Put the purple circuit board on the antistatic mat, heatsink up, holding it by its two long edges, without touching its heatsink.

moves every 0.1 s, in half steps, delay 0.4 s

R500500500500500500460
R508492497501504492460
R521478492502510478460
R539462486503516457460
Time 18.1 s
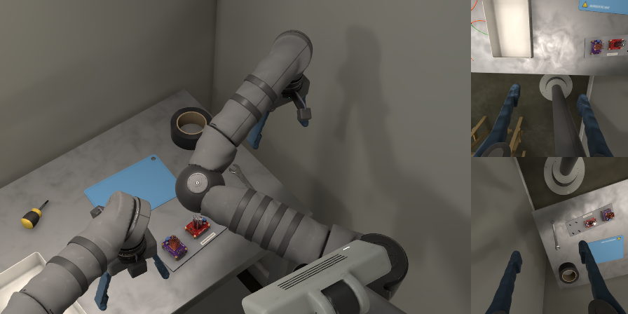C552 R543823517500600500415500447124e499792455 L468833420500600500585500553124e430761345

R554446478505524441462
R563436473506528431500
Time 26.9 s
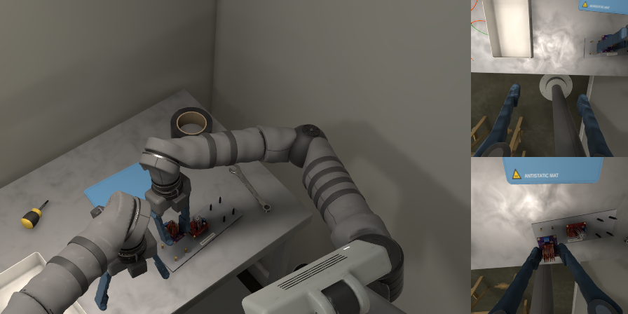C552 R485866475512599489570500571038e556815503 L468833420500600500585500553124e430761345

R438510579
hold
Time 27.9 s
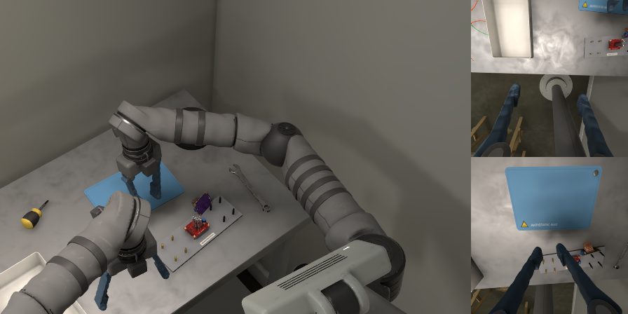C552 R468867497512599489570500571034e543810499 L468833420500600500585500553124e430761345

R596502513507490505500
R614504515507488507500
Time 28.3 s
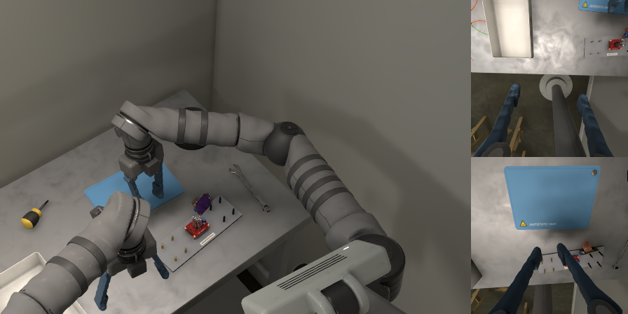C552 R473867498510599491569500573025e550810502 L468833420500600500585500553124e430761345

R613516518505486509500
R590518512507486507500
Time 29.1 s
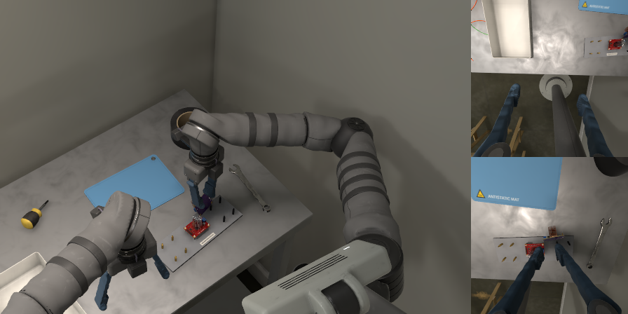C552 R504871502502600499558500581025e587813507 L468833420500600500585500553124e430761345

hold
hold
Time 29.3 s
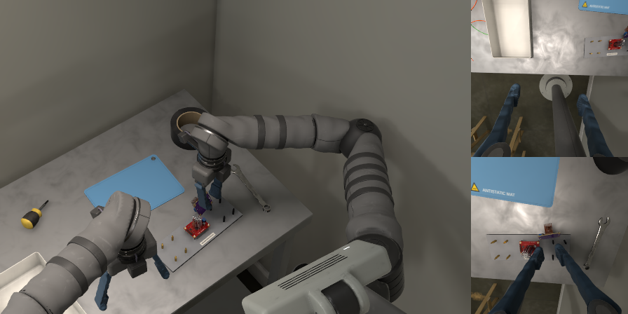C552 R506873502500600500556500583025e590813507 L468833420500600500585500553124e430761345

hold
R500516500
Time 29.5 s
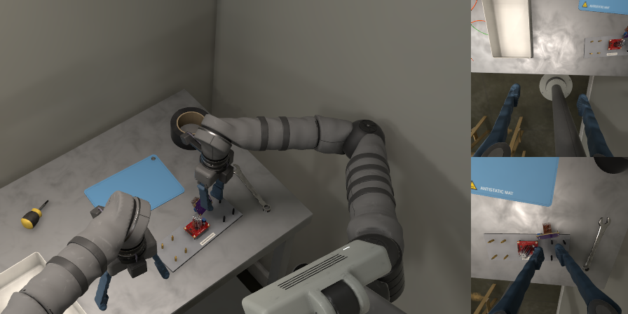C552 R507873502500600500556500583025e590814507 L468833420500600500585500553124e430761345

R500530500
R500544500
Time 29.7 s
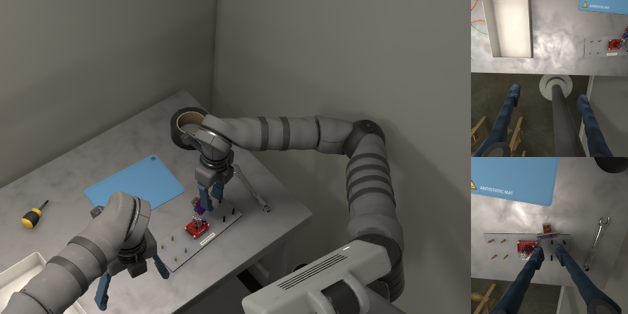C552 R507873502500600500556500583025e590814507 L468833420500600500585500553124e430761345

R500546500
R500540500
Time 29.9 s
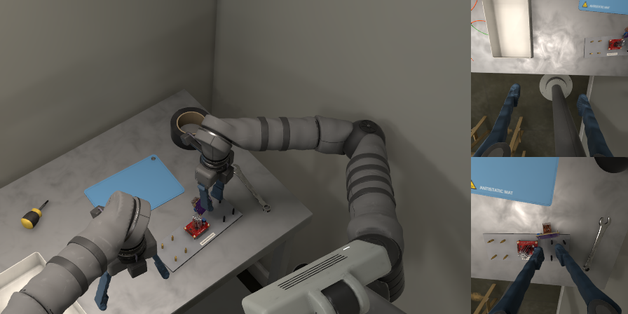C552 R507874502500600500556500583025e590814507 L468833420500600500585500553124e430761345

R498532500
R496522502
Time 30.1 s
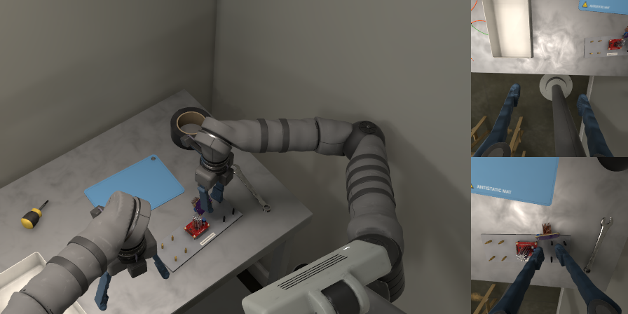C552 R507878502500600500556500583025e590815507 L468833420500600500585500553124e430761345

R492514505
R489506509
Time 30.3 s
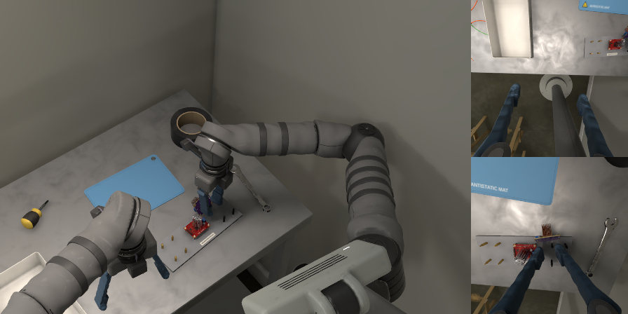C552 R507881502500600500556500583025e590817506 L468833420500600500585500553124e430761345

R487502510
R485500510
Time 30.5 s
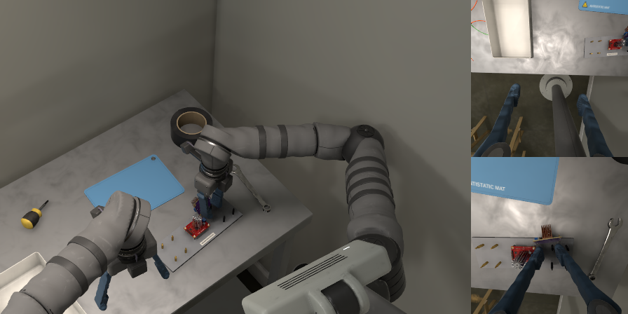C552 R506883502500600500556500583025e590818506 L468833420500600500585500553124e430761345

R485500510
R485500510
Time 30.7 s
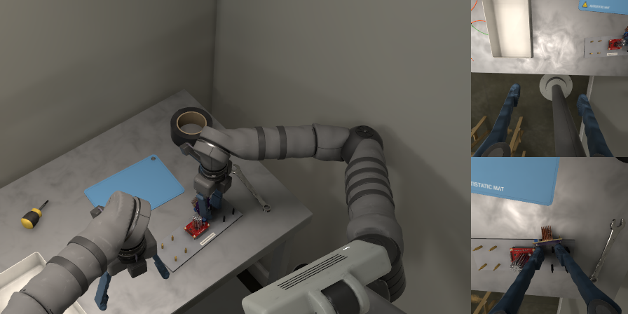C552 R506884503500600500556500583025e589818506 L468833420500600500585500553124e430761345

R487500510
hold
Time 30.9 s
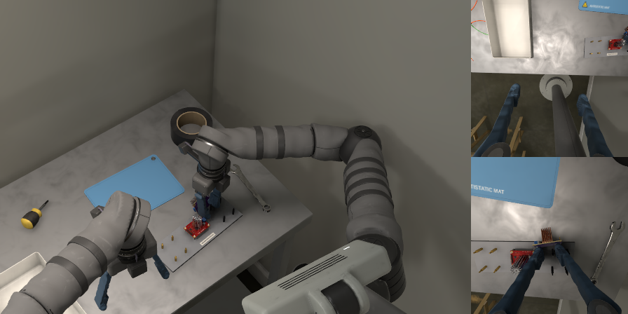C552 R505883503500600500556500583025e588818506 L468833420500600500585500553124e430761345

hold
hold
